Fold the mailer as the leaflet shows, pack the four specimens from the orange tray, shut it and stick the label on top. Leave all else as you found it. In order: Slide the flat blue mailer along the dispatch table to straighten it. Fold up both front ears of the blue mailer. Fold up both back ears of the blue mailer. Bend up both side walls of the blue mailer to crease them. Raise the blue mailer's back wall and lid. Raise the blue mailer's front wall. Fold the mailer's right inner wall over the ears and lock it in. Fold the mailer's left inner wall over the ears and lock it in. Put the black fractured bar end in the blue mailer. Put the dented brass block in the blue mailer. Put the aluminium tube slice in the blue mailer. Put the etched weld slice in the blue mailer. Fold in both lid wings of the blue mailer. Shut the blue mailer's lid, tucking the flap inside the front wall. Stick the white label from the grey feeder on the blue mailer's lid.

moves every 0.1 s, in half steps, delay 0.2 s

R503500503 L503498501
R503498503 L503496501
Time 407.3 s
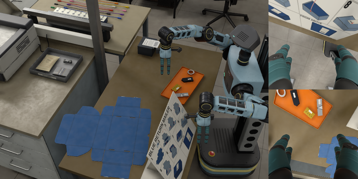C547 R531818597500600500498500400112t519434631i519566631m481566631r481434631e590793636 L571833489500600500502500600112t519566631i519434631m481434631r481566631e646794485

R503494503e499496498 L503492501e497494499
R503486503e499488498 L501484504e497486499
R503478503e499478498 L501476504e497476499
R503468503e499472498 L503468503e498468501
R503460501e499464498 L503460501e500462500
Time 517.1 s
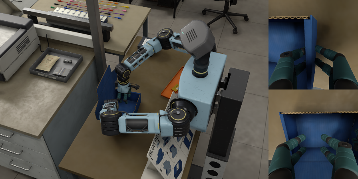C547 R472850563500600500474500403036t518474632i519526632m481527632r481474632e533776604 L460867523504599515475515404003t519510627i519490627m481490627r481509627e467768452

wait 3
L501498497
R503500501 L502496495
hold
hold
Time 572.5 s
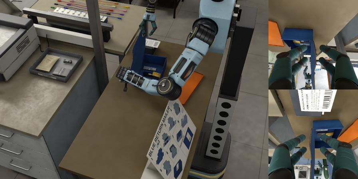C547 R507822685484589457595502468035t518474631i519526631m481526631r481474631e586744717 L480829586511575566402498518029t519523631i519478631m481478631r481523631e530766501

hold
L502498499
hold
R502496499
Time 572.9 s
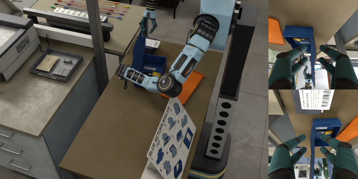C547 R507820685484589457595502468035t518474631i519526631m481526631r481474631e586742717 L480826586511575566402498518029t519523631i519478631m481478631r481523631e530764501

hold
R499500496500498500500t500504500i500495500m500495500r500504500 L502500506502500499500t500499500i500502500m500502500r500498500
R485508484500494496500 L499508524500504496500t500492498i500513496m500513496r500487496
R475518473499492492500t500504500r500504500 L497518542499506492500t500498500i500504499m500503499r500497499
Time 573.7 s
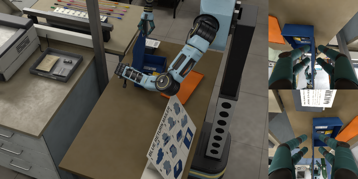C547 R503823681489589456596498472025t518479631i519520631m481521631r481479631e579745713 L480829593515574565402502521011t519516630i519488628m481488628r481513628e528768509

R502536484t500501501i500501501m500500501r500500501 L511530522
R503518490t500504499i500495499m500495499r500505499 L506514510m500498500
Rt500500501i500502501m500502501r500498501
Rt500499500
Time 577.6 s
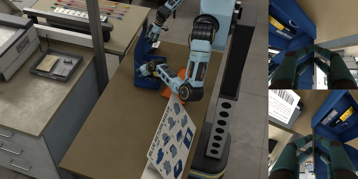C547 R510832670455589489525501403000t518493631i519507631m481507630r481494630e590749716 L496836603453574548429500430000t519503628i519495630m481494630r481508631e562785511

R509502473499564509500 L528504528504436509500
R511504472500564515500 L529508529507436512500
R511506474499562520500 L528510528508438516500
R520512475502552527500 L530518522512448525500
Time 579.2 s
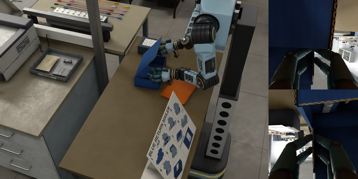C547 R522842661415545527468496405000t518494631i519507631m481507630r481494630e599774701 L509849608405521522479505402000t519504628i519494630m481494630r481507631e582791538

R501496497500498500500t500510495i500486493m500486493r500513493
R500496500500496500500t500502499i500497499m500497499r500503499
R499496503502494499500t500498500i500502500m500502500r500499500
R499496503504494499500t500497500i500504500m500504500r500497500
R505494502504494500500t500493500i500507500m500507500r500494500
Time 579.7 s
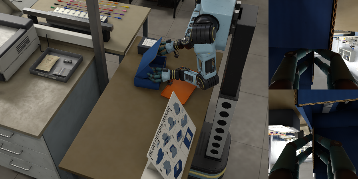C547 R522842661415545525470496405000t518492631i519508631m481508631r481492631e599773702 L509849608405521522479505402000t519504628i519494630m481494630r481507631e582791538

R529484497504494500500t500480499i500519500m500520500r500479500
R552474495504494499500t500466498i500529500m500529500r500469500
R561470497504494499500t500473499r500474500
R560472511t500486500
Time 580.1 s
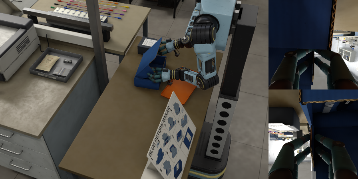C547 R524841661414545524473498404022t518479631i519518631m481519631r481482631e601771704 L509849608405521522479504402000t519504628i519494630m481494630r481507631e582791538

R553480537t500498501
R546486563t500502501
R538488580
R521480582501498491500t500501500
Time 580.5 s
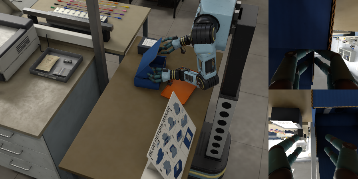C547 R535836666414546522475500403063t518459631i519538631m481539631r481461631e608765709 L509849608405521522479504402000t519504629i519494630m481494630r481507631e582791538

R484456569500496468500
R447430551502490445500
R425410534501486431500
R421402518500480425500e458422529
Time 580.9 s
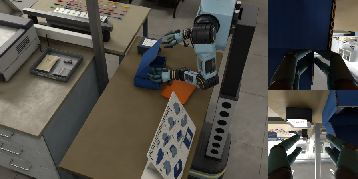C547 R534831679421558521477504403062t518460631i519539631m481539631r481461631e612752716 L509849608405521522479504402000t519504628i519494630m481494630r481507631e581791538

R437402499501470426500
R456408481503460430500
R466418457505446436500
R469424437506436438500
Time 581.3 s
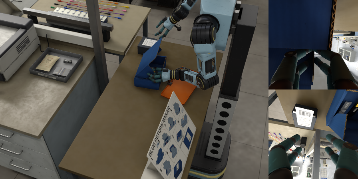C547 R524817682446583514491511401062t518461631i519539631m481539631r481461631e605740721 L509849608405521522479504402000t519504628i519494630m481494630r481507631e582792538

R468434420505426442500
R468444407505420447500
R467466401503416454500
R466484397500412461500
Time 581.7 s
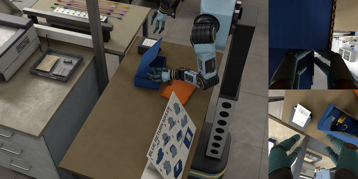C547 R519805672475597502531510406062t518461631i519539631m481539631r481461631e587739718 L509849608405521522479504402000t519504628i519494630m481494630r481507631e582792538

R464508387497406465500
R461524378493402466500e375516405
R464536381492408469500
R469542394493420472500
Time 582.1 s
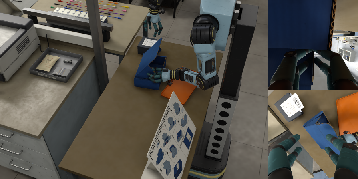C547 R512804651503600495580495440062t518461631i519539631m481539631r481461631e565741707 L509849608405521522479504402000t519504628i519494630m481494630r481507631e582791538

R489542423495444483500
R510540453496468491500
R530538478
R539538489
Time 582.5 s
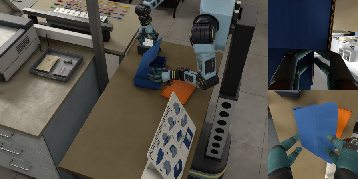C547 R509811636518598495595481474062t518461631i519539631m481539631r481461631e553745692 L509849608405521522479504402000t519504629i519494630m481494630r481507631e582791538

R538542494
R534548493
R525552492501500502500
R516558496501500504500i500501500
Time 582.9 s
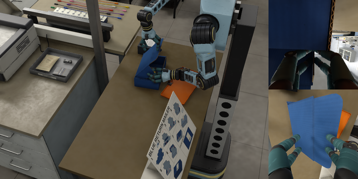C547 R514817635519598495595481476062t518461631i519539631m481539631r481461631e555748693 L510850608405521522479504402000t519504629i519494630m481494630r481507631e581791538

R504560500503500507500m500500501 Lt500493498i500514493m500514493r500484493
R494560502504500511500 Lt500492497i500516492m500515492r500483491
R484556502502500506500 Lt500490496i500518490m500517490r500481489
R476552505499502498500i500499501m500497501 Lt499493497i500514493m500513493r500484492
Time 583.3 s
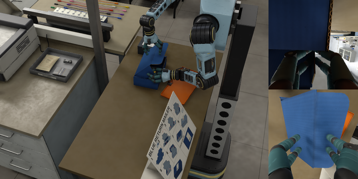C547 R516826634517598495595482476064t518461631i519540630m481542631r481461631e556752691 L509849608405521522479504402000t519504629i519494630m481494630r481507631e581791538

R480540504499502496500 Lt499492496i500516491m500516491r500482490
R488524503i500498501 Lt499491496i500518490m500518490r500481490
Rm500496500 Lt500490495i500519489m500519489r500480489
Ri500495501 Lt500489495i500520488m500520488r500479488
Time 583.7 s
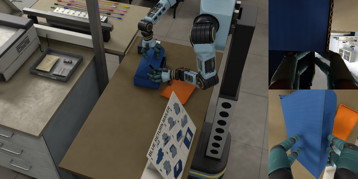C547 R513833635519598495595480476066t518461631i519542631m481542631r481461631e555755688 L509850608405521522479504402000t519504629i519494631m481493631r481507631e581791538

Ri500494501m500493500
Ri500493501
Ri500492501m500492501 Lt500494497i500512494m500511494r500488494
Rm500492500 L503496501498502501500t500499500i500501500m500501500r500499500
Ri500491500m500491500 L503496501498504501500t500502500i500498500m500498500r500502500
Ri500491500m500491500 L503496501496506501500t500504500i500496500m500496500r500504500
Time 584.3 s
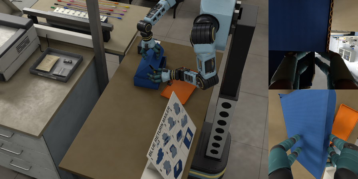C547 R512833635519598495595480476066t518461631i519543631m481543631r481461631e555755687 L509850608405521522479504402000t519504629i519493631m481493631r481507631e581791539

Ri500491500m500491500 L516494498496506501500t499510500i500491499m500490500r500509499
Ri500491500 L543490489t499516501i500489500m500485500r500512499
Ri500490500 L562488484t499515502m500484500
Rm500491500 L565486481t500508502m500486500r500505500
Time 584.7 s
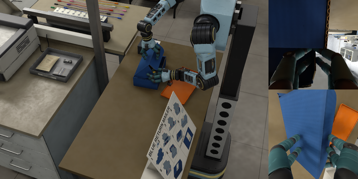C547 R513833635519598495595480476065t518461631i519542631m481541631r481461631e555755687 L510849608405520524476501403007t519511629i519488631m481488631r481514631e582791537

Ri500490500 L551486471501500497500t500502501i500497500
R497506503501500502500 L530486452500500494500t500499500
R497508503i500491500 L516480436495500483500m500498500
R499512503501502504500 L512464431491498467500m500501500
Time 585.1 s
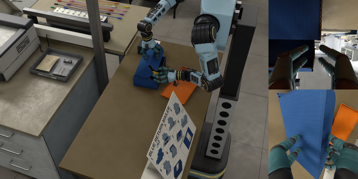C547 R513834635519598495595480476062t518461631i519538631m481538631r481461631e555755687 L520847604405521524475501403025t519521631i519480631m481473631r481521631e588789530

R505518502504502511500i500495500m500497500e506500509 L507452435487500451500m500505500
R513530501506502521500i500496500m500498500e511502517 L494446442489502440500m500506500
R522542500509502535500i500497500m500499500 L480450454492506441500m500506500
R530554499513500551500 L472460472496508452500
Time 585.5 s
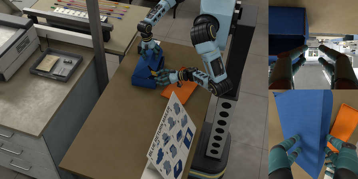C547 R513836635514599497596485475060t518460631i519536631m481536631r481460631e555755688 L522841591415547521476501403025t519521631i519480631m481476631r481521631e599781518

R533560498515500561500i500497500m500499500 L475474486499508466500
R536562492515500565500t500500499i500498500m500500501 L483486494499506477500
R533552491511500556500 L490492497501504487500
R523532493506500538500i500498500m500500501r500502501 L497496499
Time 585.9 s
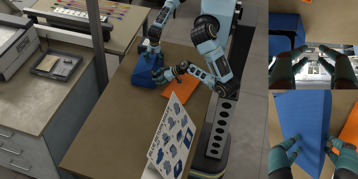C547 R517844635488599504596513475061t518460631i519537631m481537631r481460631e560759692 L518836587428565523473505404025t519521631i519480631m481479631r481521631e598779513

R511514496t500501500i500499500
Rm500500499r500501500
Rt500500501
Ri500499500
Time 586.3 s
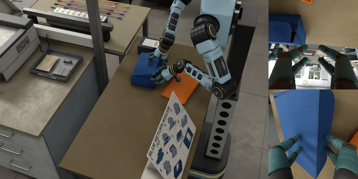C547 R520849634468594509591534476061t518461631i519538631m481538632r481461632e563762692 L517835587431568525472506404025t519521631i519480631m481479631r481521631e596780512

Ri500499500m500501500
Ri500499500
Ri500499500 L489500504497502488500
Ri500499500 L463500515497506465500
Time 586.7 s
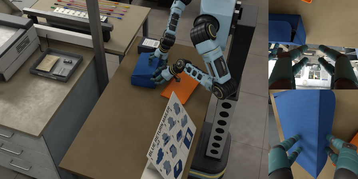C547 R520849634468594509591534476062t518460631i519538631m481539631r481461631e563762692 L517836587431568525472506404025t519521631i519480631m481479631r481521631e596780512

Ri500499500 L440498528496510441500
Ri500499500 L428498537502514428500
L426498542509518425500
Ri500499500m500499500 L424504543519520428500
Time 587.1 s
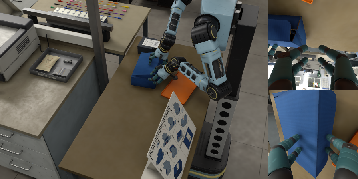C547 R520849634468594509591534476063t518460631i519540631m481540631r481461631e563762692 L509836590452584525471512405025t519521631i519480631m481479631r481521631e581786515

L422522542529520431500
L418550539540520428500
Rm500498500 L425570538545516435500
L444574537539508452500
